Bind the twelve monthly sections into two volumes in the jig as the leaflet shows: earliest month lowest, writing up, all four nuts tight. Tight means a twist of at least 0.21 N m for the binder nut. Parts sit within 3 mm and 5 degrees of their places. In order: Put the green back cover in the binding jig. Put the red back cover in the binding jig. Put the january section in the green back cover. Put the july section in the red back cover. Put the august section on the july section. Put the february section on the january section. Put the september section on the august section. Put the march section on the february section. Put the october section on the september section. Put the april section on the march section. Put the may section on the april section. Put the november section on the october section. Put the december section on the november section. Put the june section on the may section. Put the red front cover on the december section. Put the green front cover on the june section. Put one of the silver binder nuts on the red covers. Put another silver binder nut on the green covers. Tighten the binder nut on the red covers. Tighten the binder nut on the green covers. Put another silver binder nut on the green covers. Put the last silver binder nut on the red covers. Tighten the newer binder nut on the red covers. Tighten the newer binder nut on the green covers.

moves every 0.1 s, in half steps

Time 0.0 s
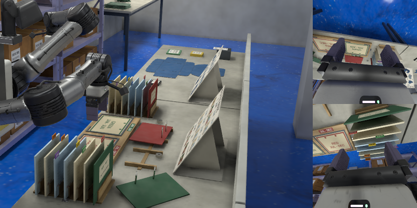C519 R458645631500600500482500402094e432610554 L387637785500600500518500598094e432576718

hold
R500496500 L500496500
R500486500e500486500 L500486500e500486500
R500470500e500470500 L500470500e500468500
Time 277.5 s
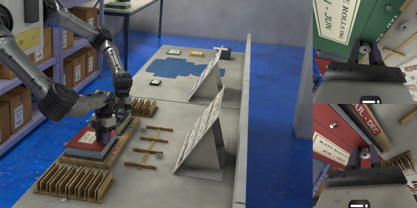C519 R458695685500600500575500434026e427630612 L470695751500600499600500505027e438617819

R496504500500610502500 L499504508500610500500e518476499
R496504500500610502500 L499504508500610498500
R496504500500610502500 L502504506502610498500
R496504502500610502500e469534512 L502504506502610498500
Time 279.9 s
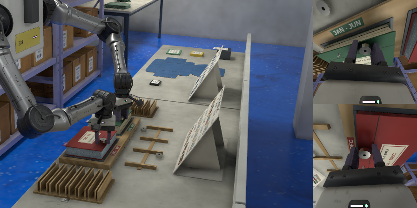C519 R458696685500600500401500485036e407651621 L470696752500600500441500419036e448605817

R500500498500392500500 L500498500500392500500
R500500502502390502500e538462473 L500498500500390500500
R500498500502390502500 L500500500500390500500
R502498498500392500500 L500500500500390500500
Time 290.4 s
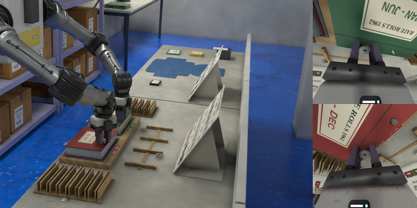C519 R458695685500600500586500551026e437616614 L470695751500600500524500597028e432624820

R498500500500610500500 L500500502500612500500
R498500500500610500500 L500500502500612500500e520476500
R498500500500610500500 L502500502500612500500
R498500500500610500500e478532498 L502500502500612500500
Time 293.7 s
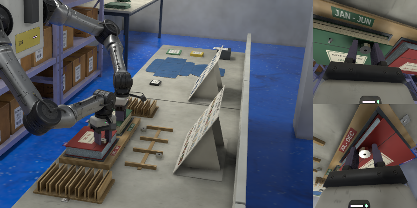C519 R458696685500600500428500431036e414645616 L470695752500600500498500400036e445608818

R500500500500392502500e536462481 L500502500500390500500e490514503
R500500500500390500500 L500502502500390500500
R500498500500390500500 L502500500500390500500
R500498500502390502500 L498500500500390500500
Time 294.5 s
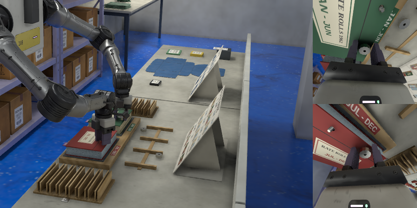C519 R458695685500600499573500432036e427629612 L470695752500600500600500504036e438616820

R500500500500390500500e528460500 L500500500500390500500e488514499
R500500500500390500500 L500500500500390500500
R502498500500390500500 L500500500500390500500
R498500500500390502500 L498500500500390502500
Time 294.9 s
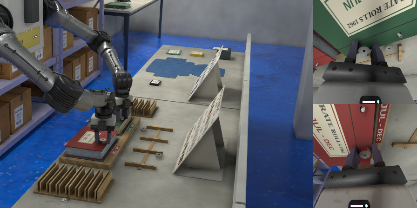C519 R458695685500600500600500507036e433622612 L470695752500600500565500576036e435620820

R498500500500390502500 L498500498500390500500
R502500500500390500500e525464508 L500500500500390500500e486518499
R502498500500390500500 L500500500500390500500
R500498502500390500500 L500500500500390500500
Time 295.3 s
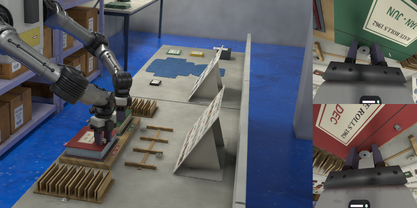C519 R458695685500600500563500578036e438614614 L470695752500600500489500599036e432624820

R498500500502390500500 L500500498500390500500
R498500500500390500500 L500500500500390500500
R500500500500390500500e521464516 L500500500500390500500e484520497
R502500502500390500500 L500500500500390500500
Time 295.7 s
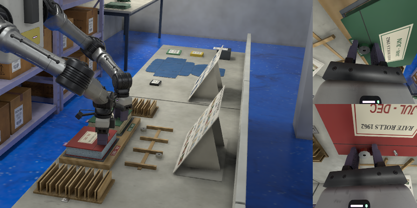C519 R458696685500600500486500599036e442608617 L470695752500600500420500560036e428629819

R502500500500396500464 L502500500500396500464
R500500500500418500500 L500502500502418500500
R498500498500450500500 L498500500502450500500
R500498500500504500500 L500500500500504500500
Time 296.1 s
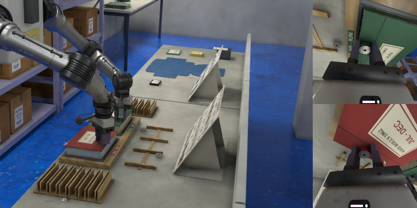C519 R458696685501600500441500581028e444603619 L470695752500600500401500514028e424634817

R500500500500554500500 L500500500500554500500
R500500502500586500500 L500500502500588500500e519474507
R500500502500604502500 L500500500500604500500
R500500502500612500500e485526487 L500500502500610500500
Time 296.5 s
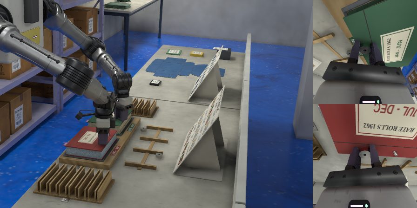C519 R458696685500600500502500600026e441608617 L471695752500600500430500571028e428629818

R500500502500612500500 L498500500500612502500
R500500502500610500500 L498500502500612502500
R500500502500610500500 L498500502500612500500
R500500502500610500500 L500500502500612500500e522472504
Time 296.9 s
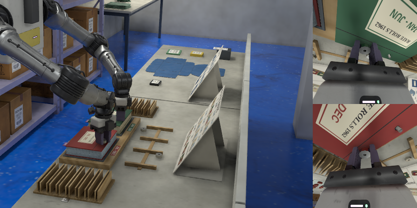C519 R458696685500600500574500567026e438614614 L470695752500600500504500600027e431625819

R498500502500610500500 L500500502500612500500
R498500500500610500500e481530493 L500500502500612500500
R498500500500610500500 L500500502500612500500
R498500502500610500500 L500500502500612500500
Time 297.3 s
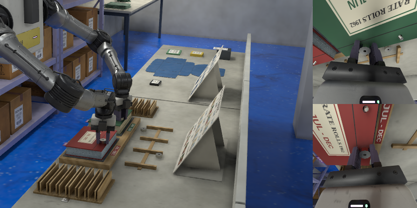C519 R458696685500600499600500502026e433621613 L470695752500600500568500573028e435620820

R498500502500610500500 L500500502500612500500
R498500502500610500500e476532498 L500500502500610500500
R498500502500610500500 L500500500500612500500
R498500502500610500500 L500500500500612500500e520476496
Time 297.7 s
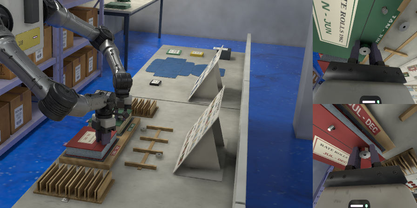C519 R458696685500600500562500422026e428629612 L470695752500600500599500490028e438616820

R498500502500610500500 L500500500500612500500
R498500502500610500500 L498500500500614500500
R498500502500610500500e471534506 L498500500500612500500
R498500502500610500500 L498500500500612500500
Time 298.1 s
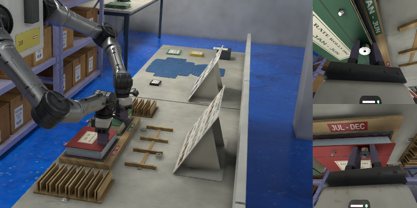C519 R458696685500600500485500401026e422636613 L471695752500600500560500420028e442612819

R498500502500610500500 L498500502500612500500
R498500502500610500500 L498500502500610500500
R498500502500610500500e467534518 L496500502500612500500
R498500502500610500500 L498500502500612500500
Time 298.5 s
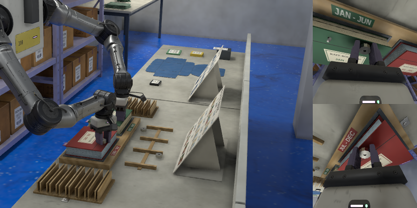C519 R458696685500600500418500443026e414644616 L470695751500600500483500401028e445608818

R498500502500610500500 L500500504500612500500
R498500502500610500500e466534526 L500500502502612500500e519476491
R498500502500604500510 L500500502500606500510
R498500502500582500500 L500500502500584500508
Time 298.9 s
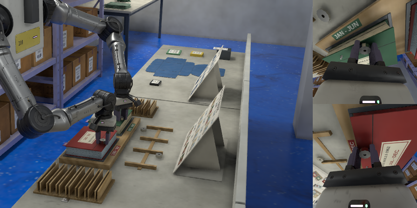C519 R458696685500600500400500510026e407651621 L470695752500600500424500435028e448604816

R498500502500556500500 L500500502500558500500
R500500502500528500500 L502500500500530500500
hold
hold
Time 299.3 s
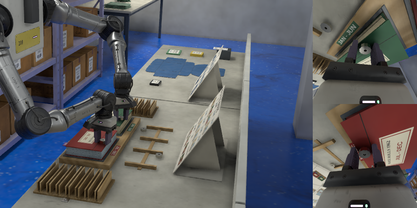C519 R458696685500600500407500535036e404654624 L471695752500600500409500458036e449603816

hold
hold
hold
R500500500500468500500 L500500500500468500500
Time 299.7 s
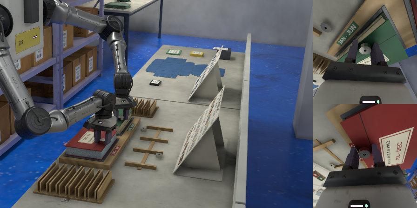C519 R458696685500600500406500533036e404654624 L471695752500600500410500456036e449603816

R500500500500434500500e526478476 L498500500500434500500
R502500498500410500500 L500500500500410500500
R502500498500398500500 L500500500500398500500
R500500500500392500500e538462473 L500500500500392500500
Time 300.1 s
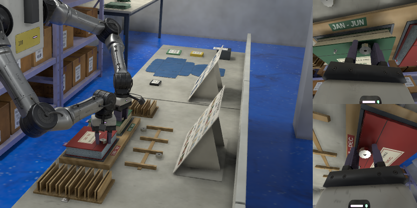C519 R458696685500600500406500465036e410649619 L470695752500600500459500409036e447606817

R498500500500390500500 L498500500500390500500
R500498500500390500500 L500500500500390500500
R500498500502390502500 L500500500502390500500e490514503
R500500500500390502500 L500500500500390500500
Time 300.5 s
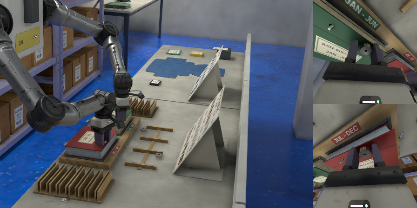C519 R458696685500600500462500408036e418641614 L470695752500600500538500408036e443610818

R502500498500392500500e535460487 L502500498500390500500
R500500500500392500500 L500500502500390500500
R500498500500390500500 L500500500500390500500
R500498502502390502500 L500500500500392500500
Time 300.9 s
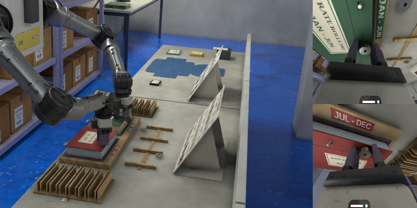C519 R458696685500600500540500409036e424633612 L470695752500600500593500464036e440614819

R500500500500390502500e530462496 L500500500500390500500
R500500500500390500500 L500500500500390500500e488514503
R500498500500390500500 L500500500500390500500
R500500500500390500500 L500500500500390500500
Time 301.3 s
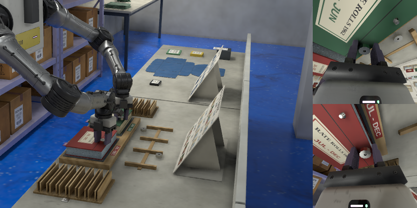C519 R458696685500600500594500467036e430625612 L471695752500600500590500544036e437618820

R500500500500390500500 L498500500500390500500
R500500500500390500500e526462506 L500500500500390500500
R500500500500390500500 L500500500500390500500
R502498500500390500500 L500500500500390500500e486518499
